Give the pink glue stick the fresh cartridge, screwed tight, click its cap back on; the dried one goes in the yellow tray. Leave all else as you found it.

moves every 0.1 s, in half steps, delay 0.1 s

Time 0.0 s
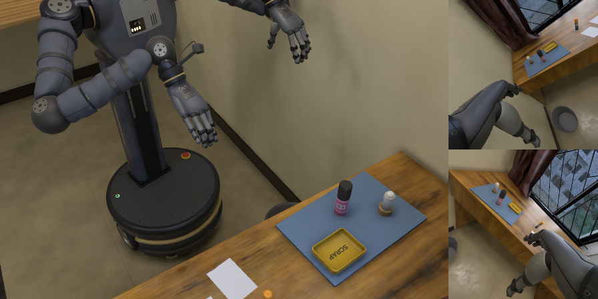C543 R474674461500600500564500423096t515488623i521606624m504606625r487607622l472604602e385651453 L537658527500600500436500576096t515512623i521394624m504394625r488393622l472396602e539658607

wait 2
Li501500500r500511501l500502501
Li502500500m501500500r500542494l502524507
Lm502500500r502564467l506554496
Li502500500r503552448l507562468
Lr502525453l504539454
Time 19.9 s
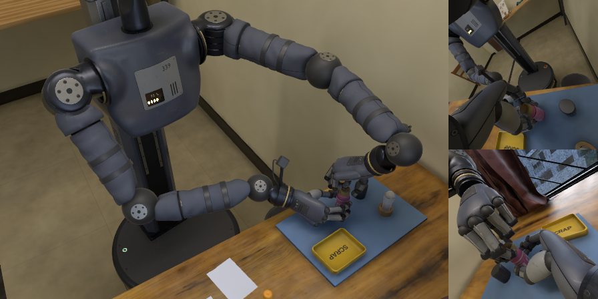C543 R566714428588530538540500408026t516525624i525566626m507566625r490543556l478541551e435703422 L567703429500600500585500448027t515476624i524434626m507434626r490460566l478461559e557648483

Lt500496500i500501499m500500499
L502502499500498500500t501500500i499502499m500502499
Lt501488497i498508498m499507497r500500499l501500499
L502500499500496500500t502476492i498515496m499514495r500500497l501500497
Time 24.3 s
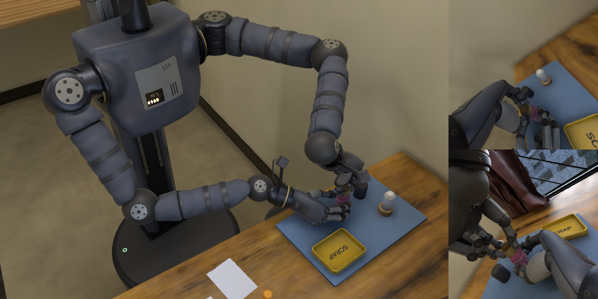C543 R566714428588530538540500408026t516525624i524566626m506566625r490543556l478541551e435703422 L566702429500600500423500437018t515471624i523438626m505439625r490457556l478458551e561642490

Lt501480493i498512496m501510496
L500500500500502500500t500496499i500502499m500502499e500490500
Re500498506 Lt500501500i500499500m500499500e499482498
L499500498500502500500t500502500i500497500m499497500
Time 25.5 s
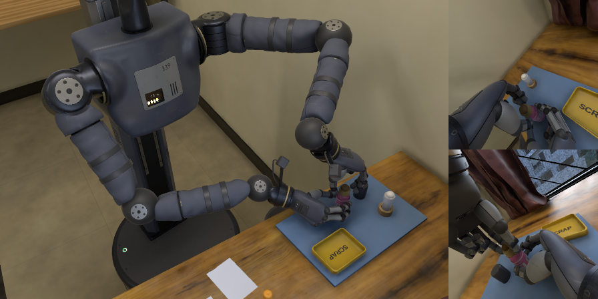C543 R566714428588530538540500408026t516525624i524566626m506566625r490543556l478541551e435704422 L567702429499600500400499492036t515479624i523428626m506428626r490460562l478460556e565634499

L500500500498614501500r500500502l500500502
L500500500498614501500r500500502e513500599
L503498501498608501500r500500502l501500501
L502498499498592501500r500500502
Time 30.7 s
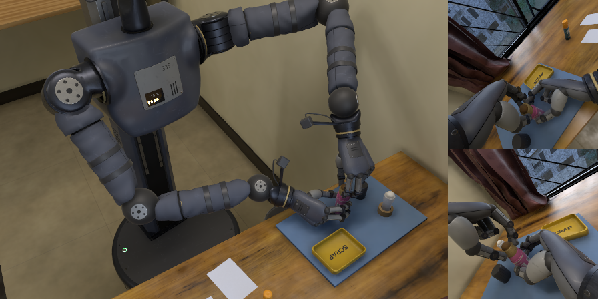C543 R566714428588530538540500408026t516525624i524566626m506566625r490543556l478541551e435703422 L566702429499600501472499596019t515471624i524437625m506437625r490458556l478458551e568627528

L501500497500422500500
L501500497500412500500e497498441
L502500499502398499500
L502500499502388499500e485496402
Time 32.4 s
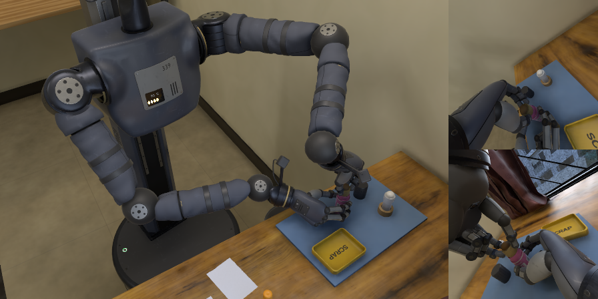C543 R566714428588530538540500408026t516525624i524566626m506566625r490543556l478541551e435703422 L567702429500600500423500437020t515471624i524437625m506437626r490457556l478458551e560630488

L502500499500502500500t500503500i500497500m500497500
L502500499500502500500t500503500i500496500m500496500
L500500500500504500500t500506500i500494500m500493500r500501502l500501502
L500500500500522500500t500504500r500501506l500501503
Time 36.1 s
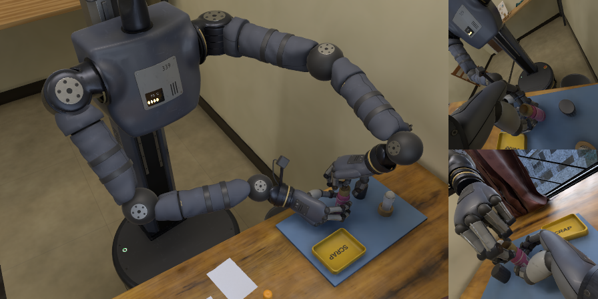C543 R566714428588530538540500408026t516525624i524566626m506566625r490543556l478541551e435703422 L567702429500600500584501446034t515478624i523429625m506429626r490460566l478461559e557641483

Lt500496500i500505500m500506500
L500502500500498500500t500496500i500505500m500506500
L500502500500496500500t500496500i500503500m500501499
Lt501496499i500502499m500503498
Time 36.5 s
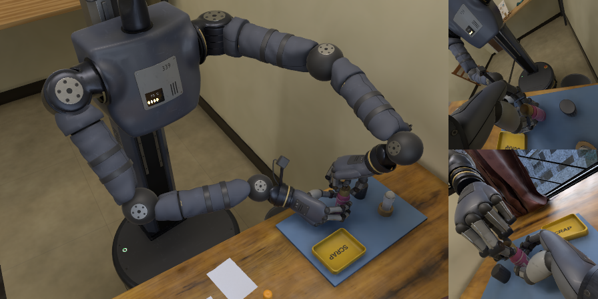C543 R566714428588530538540500408026t516525624i524566626m506566625r490543556l478541551e435703422 L566702429500600500585501447023t515473624i524435626m507436626r490460566l478461559e557641483

L502502499500498500500t502486496i499506498m499508496r500500498l501499498
L502502499500498500500t503478492i498511496m499513495r500500497
L502500499500492500500t502483494i499509497m499510496l501500497
L500500500500468500500t502484495i499510497r500500497l500500498
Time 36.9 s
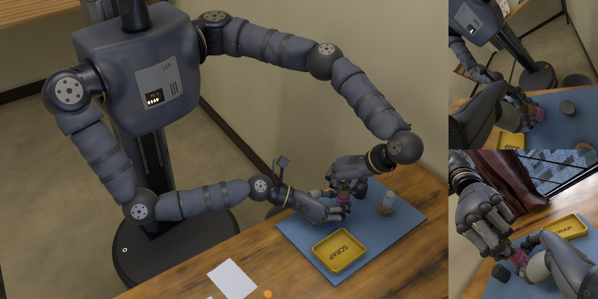C543 R566714428588530538540500408026t516525624i524566626m506566625r490543556l478541551e435703422 L567702429500600500586500449020t515471624i523436625m506436625r490460565l479460558e557641483

L500500500500438500500m500510497r500500497l500500498e527496549
L503500501500412500500l500500498
L503500501500394500500t502481494i498510497m500510496r500500497l501499498e543494603
L502500499500386500500t502479493i498511497m499512495l501499498
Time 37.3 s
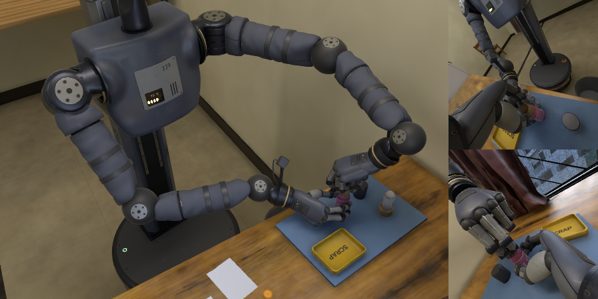C543 R566714428588530538540500408026t516525624i524566626m506566625r490543556l478541551e435703422 L567702429500600501599500489019t515471624i524436625m506437625r490460561l479460555e562641493

L502500499500386500500t503476492i498512496m499513495r500499497l500499498e530484620
L502500499500390500500r500499497l500500498
L500500500500394500500l500500498
L500500500497406499500i498512496r500499498l500499498e504468572
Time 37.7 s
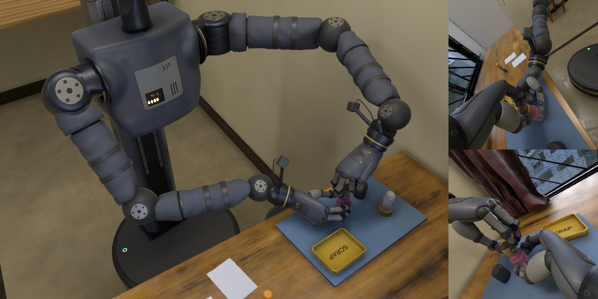C543 R566714428588530538540500408026t516525624i524566626m506566625r490543556l478541551e435703422 L567702429500600502575499566019t515471624i524437625m506438625r490459558l479459553e569638516

L500500500497422499500
L500500500500432500500t502478492m500511495r500499499e496454528
L501500497500434500500t502481494i498510497m500510496r499499499
L501500497500438500500t501483495i499508498m500508497r499498499
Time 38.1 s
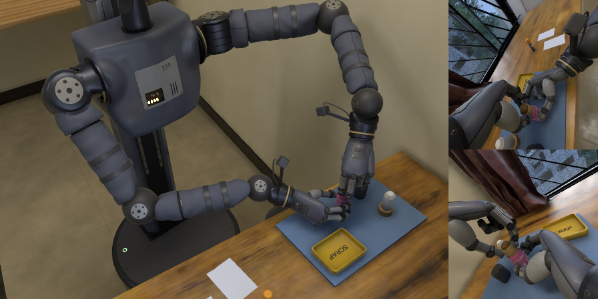C543 R566714428588530538540500408026t516525624i524566626m506566625r490543556l478541551e435703422 L567702429500600501523499597019t515471624i524437625m506438625r490458556l478458551e569630527

L500500500500442500500e497480503
L500500500500442500500
L502500499501438502500
L501500497500432500500t503480494i498510497m500510496
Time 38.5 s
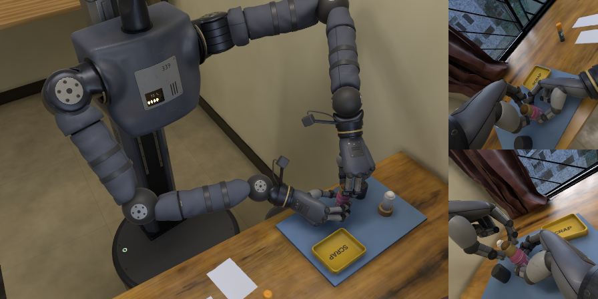C543 R566714428588530538540500408026t516525624i524566626m506566625r490543556l478541551e435703422 L567701429500600501479499598019t514471624i524437625m506437626r490457556l478458551e568625528

L501500497500424500500
L501500497500416500500t503479493
L501500497502402499500t503476492i498511496m499512495e494492427
L501500497502388499500t504475491
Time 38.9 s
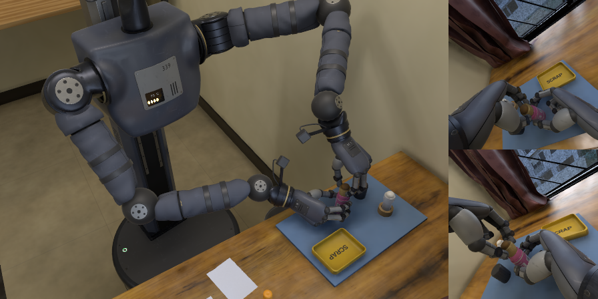C543 R566714428588530538540500408026t516525624i524566626m506566625r490543556l478541551e435703422 L567701429499600500431499572019t514471624i524437625m507437626r490457556l478458551e568626521

L501500497502384499500e479496396
L499500498502384499500
L502500499502384499500
L500500500500394500500e472516423
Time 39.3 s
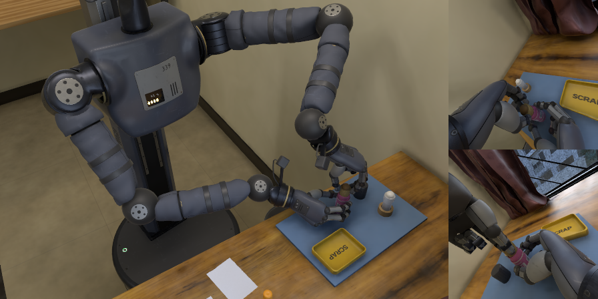C543 R566714428588530538540500408026t516525624i524566626m506566625r490543556l478541551e435704422 L567701429500600500400500497019t514471624i523437625m506438625r490457556l478458551e564625501

L499500498501416502500
L499500498503444501500
L500498500501474502500
L502496499500492500500
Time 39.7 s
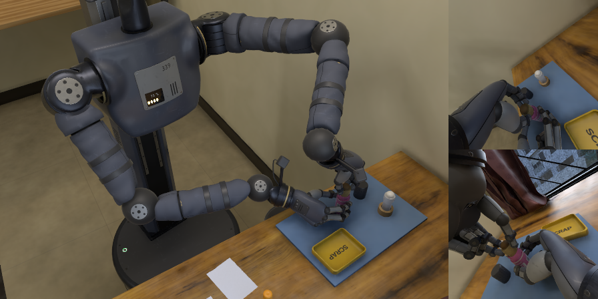C543 R566714428588530538540500408026t516525624i524566626m506566625r490543556l478541551e435703422 L567701429500600500421500439019t515471624i523437625m506438625r490457556l478458551e560629488

L502492499
L500494500t502482494i499509497m500509496
Lt502483495m500508497
hold
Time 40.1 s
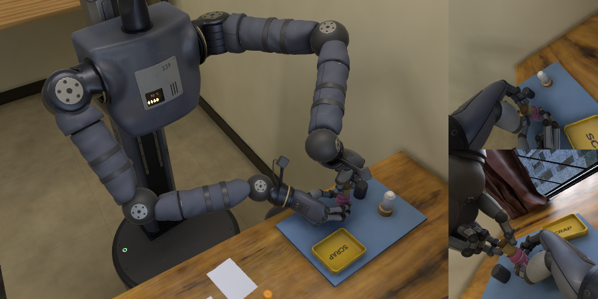C543 R566714428588530538540500408026t516525624i524566626m506566625r490543556l478541551e435703422 L567700429500600500423500436019t515471624i523437625m506437625r490457556l478458551e559629488

hold
L502480499500504500500
L501458497500508500500
L498442496500512500500
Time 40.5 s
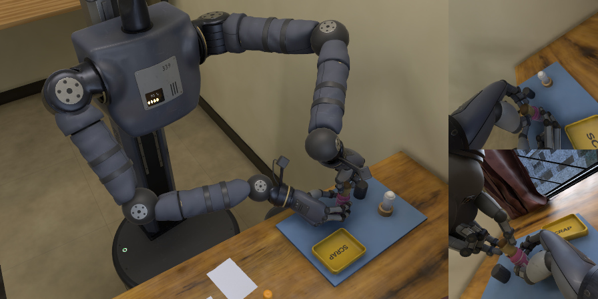C543 R566714428588530538540500408026t516525624i524566626m506566625r490543556l478541551e435703422 L567698429500600500422500437019t515471624i524437625m506437626r490457556l478458551e560628488

L496438486500516500500e491450504
L487454449500522500500e473452470
L476478410500528500500e459480437
L469496389499530498500e451502423
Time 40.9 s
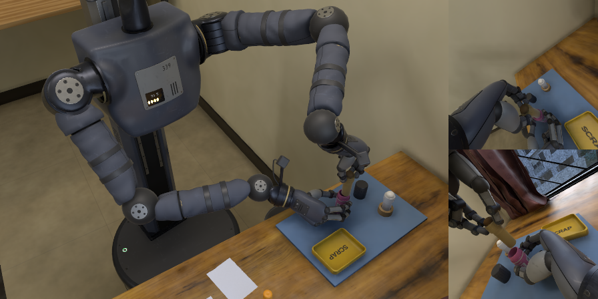C543 R566714428588530538540500408026t516525624i524566626m506566625r490543556l478541551e435703422 L566686424500600500415500447019t515471624i524437625m506437626r490457556l478458551e557619487

L469504387497528499500t502481494m500509496e446512423
L473514403497524499500t502479493i498510497m500510496e453528433
L480526426497518499500t503476492i498511496m500511495
L489538459500510500500t503475491i498512496m500512495
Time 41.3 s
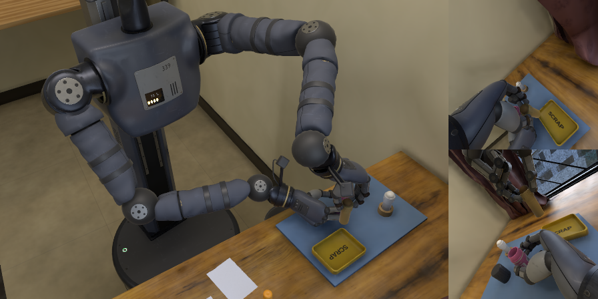C543 R566714428588530538540500408026t516525624i524566626m506566625r490543556l478541551e435704422 L559687402500600500406500465019t515471624i524437625m506437626r490457556l478458551e546622471

L496542486500504500500
L502544499
L503542501
L500540500
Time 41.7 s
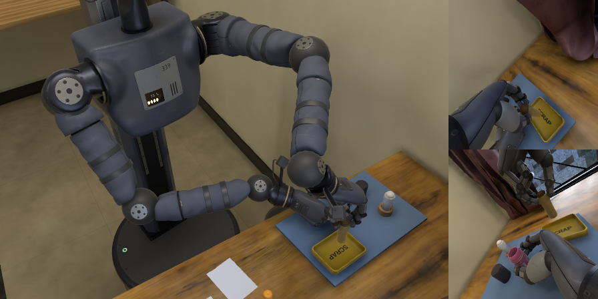C543 R566714428588530538540500408026t516525624i524566626m506566625r490543556l478541551e435703422 L558695396501600500405500470019t515471624i524437625m507437626r490457556l478458551e543628466

L500534500
L500522500
hold
hold
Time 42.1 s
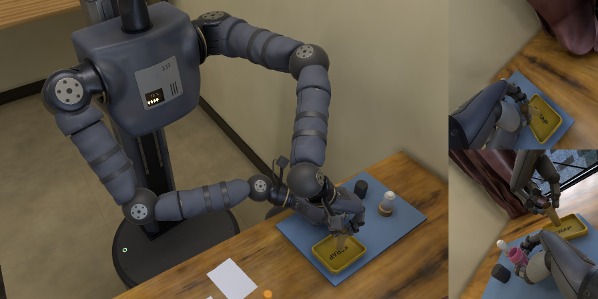C543 R566714428588530538540500408026t516525624i524566626m506566625r490543556l478541551e435703422 L558702396501600500405500470019t515471624i524437625m507437626r490457556l478458551e543632466

hold
Rt502535486m500483493 L501512497504500500500
L500526496508500499500
L500532496
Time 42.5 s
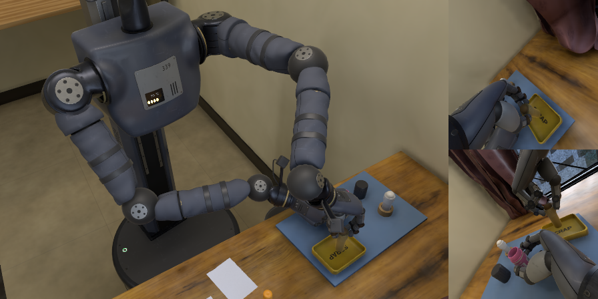C543 R566714428588530538540500408026t516525624i524566626m507566625r490543556l478541551e435703422 L558704396501600502405501470019t515471624i524437625m507437626r490457556l478458551e543633465

L501526497
L500516500
hold
hold
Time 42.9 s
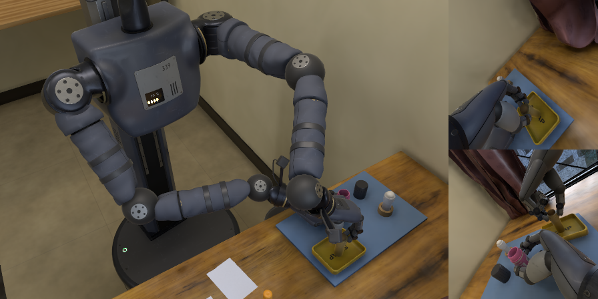C543 R566714428588530538540500408026t516525624i524566626m507566625r490543556l478541551e435703422 L558708396501600503405502470019t515471624i524437625m507437626r490457556l478458551e541636463

hold
Lt502487497i499506499m499506498
L500502500t501500500i500501500m500501500
Lt500502500i500499500m500499500
Lt500503500i500497500m500497500
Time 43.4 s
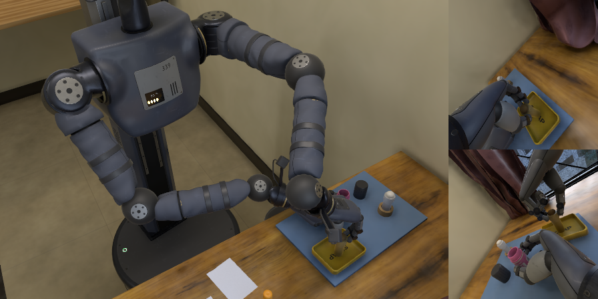C543 R566714428588530538540500408026t516525624i524566626m507566625r490543556l478541551e435703422 L558708396501600503405502470021t515472624i524436625m507437626r490457556l478458551e541636463

Lt500503500i500496500m500496500
L502498499t500507500i500492500m500490500r500501502l500501501
L502484499500498500500t500514500i500485500m500484499r501504503l501503503
L503466501500496500500t500514500i500485500m500484499r500501505l501502505e500478500
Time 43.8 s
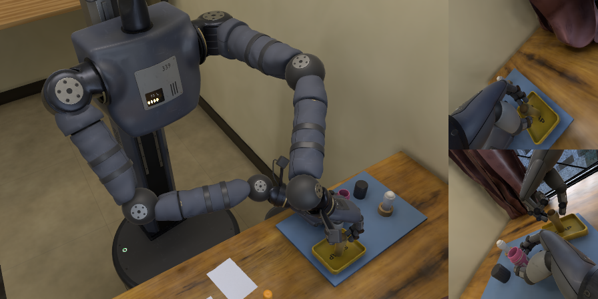C543 R566714428588530538540500408026t516525624i524566626m507566625r490543556l478541551e435703422 L558708396501600503405502470033t515478624i524430625m507429626r490457556l478459551e541636463

L512454508498494501500m500490500r500501504e508466510
L528452521498492501500r500500507l500500502
L552470541499490503500m499499500r500501505l500500503
L572494559499490503500
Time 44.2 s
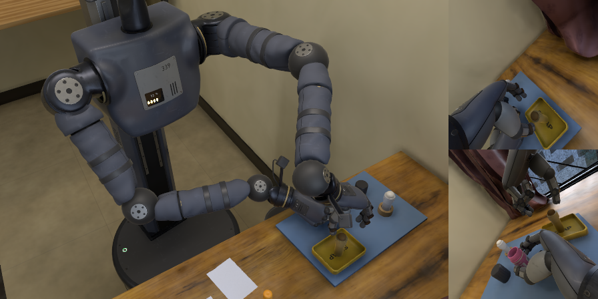C543 R566714428588530538540500408026t516525624i524566626m508566625r490543556l478541551e435703422 L562698399501600502406502465058t515490624i524417625m507416626r490460563l478461556e543631466

L582508568498492501500r500500502l500500503
L582508568500492500500e546496559
L581506566500492500500e539492557
L579508565498494501500l501500501e536494556
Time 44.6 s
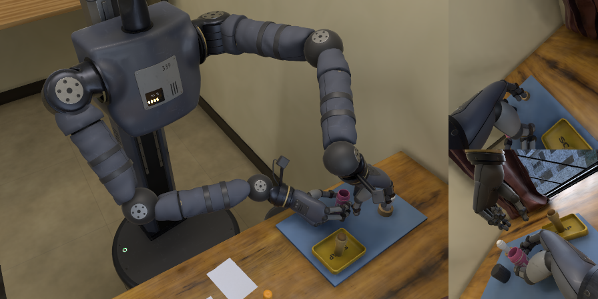C543 R566714428588530538540500408026t516525624i524566626m508566625r490543556l478541551e435703422 L579699413500600501409500459058t515490624i524417625m506416625r490460566l478461559e554629478

L572508559498494501500
L559506549500494500500
L543504536
L529502523500496500500
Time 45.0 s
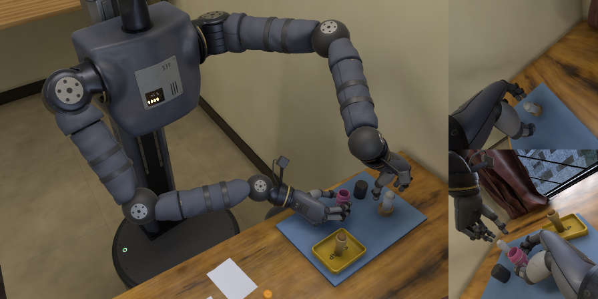C543 R566714428588530538540500408026t516525624i524566626m508566625r490543556l478541551e435703422 L593701425499600500411500455058t515490624i524417625m506416625r490460566l479461560e560629490

L515500511
hold
hold
hold
Rt503535486 L500510500t500494500i499505500m500505500
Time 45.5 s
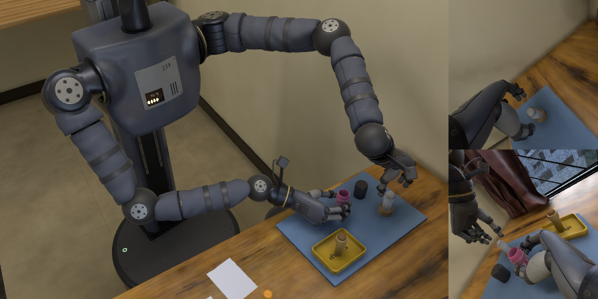C543 R566714428588530538540500408026t516525624i524566626m508566625r490543556l478541551e435703422 L596701427499600500411499454058t515490624i524417625m506416625r490460566l479461560e562629492

L500518500
L499526498i500505500m500505500
L499528498t500496500i500505500m500505500
L499526498t500496500i500505500m500505500
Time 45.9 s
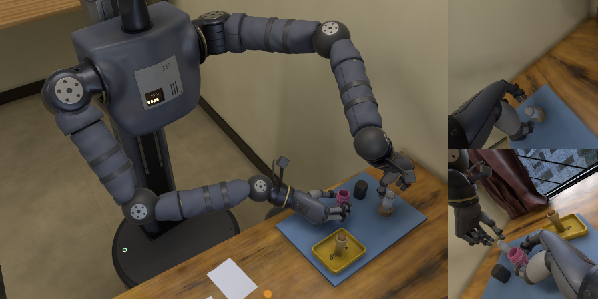C543 R566714428588530538540500408026t516525624i524566626m508566625r490543556l478541551e435703422 L596704427499600500411500454049t515485624i523422625m506421625r490460566l479461560e562631492

L500520500i500505500m500505500
L500516500t500496500i500505500m500505500
L500516500t500496500i500505500m500505500
Li500505500m500505500
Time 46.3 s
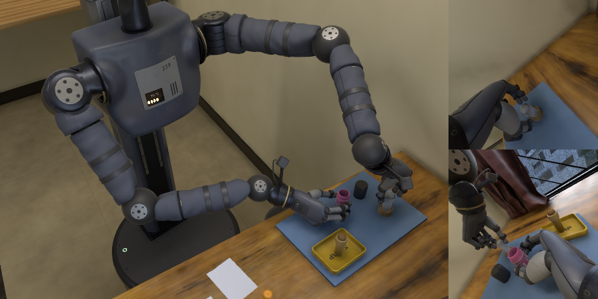C543 R566714428588530538540500408026t516525624i524566626m508566625r490543556l478541551e435703422 L596709427499600500411499454039t515481624i524428625m506427625r490460566l479461560e562634491

Lt500496500i500505500m500505500
Lt500496500i500505500m500505500
Lt500496500i500505500m500505500
Lt500496500i500505500m500505500
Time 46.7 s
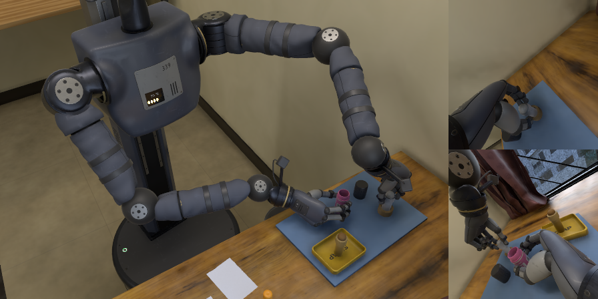C543 R566714428588530538540500408026t516525624i524566626m508566625r490543556l478541551e435703422 L596710427499600500411500454028t515477624i524434626m506433625r490460566l479461560e562634491

Lt500496500i500506500m500505500
Lt500501500i500504500m500505500
Lt501492498i499504498m500503498r500500499l500500499
Lt501483495i499507497m500506497r500500497l500500497
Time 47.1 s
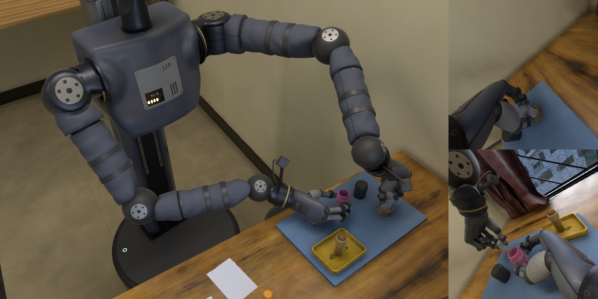C543 R566714428588530538540500408026t516525624i524566626m508566625r490543556l478541551e435703422 L596710427499600500411500454022t515475625i524438626m506438626r490460566l479461560e562634491

Lt502474492i498509496m500508495
Lt502477493r500500497
Lt502478493i498511496m500510495r500500497l501499498
L502498499i498512496r500500497l501499498
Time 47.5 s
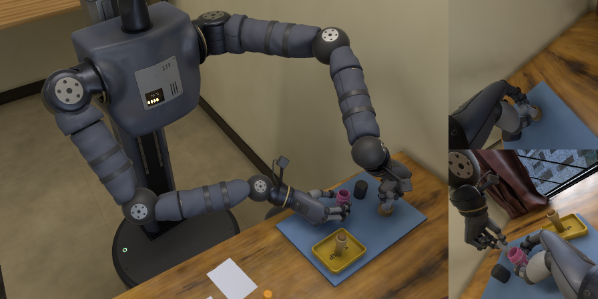C543 R566714428588530538540500408026t516525624i524566626m508566625r490543556l478541551e435703422 L596710427499600500411500454019t515472624i524438625m506438625r490460563l479461557e562634491

L502484499m499510496r500500497l501499498e498482501
L500464500500498500500r500500497l500500498e499476498
L499444498500496500500
L498434501500494500500r500499497l500500498
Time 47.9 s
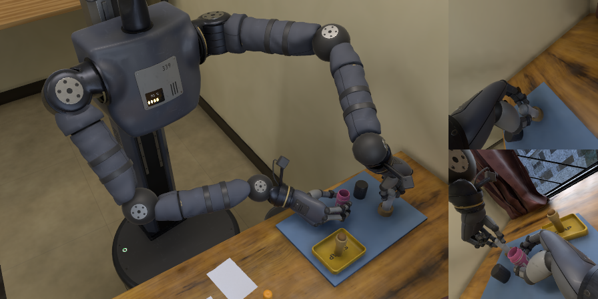C543 R566714428588530538540500408026t516525624i524566626m508566625r490543556l478541551e435703422 L596706427499600500412500453019t515472624i524438625m506438625r490460560l479460554e561632491

L483434501500492500500
L460442502500488500500
L428462504500486500500r499499499l500499499e494472496
L405482505502484499500e491480489
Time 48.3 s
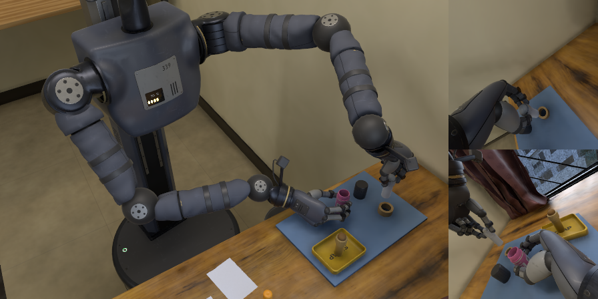C543 R566714428588530538540500408026t516525624i524566626m508566625r490543556l478541551e435703422 L592692427500600500415500448019t515472624i523438625m505438625r490459557l479460552e561625492

L403492506502486499500e491486489
L415492505501488502500r500499499l500499499
L437496504501490502500
L460498502501492502500
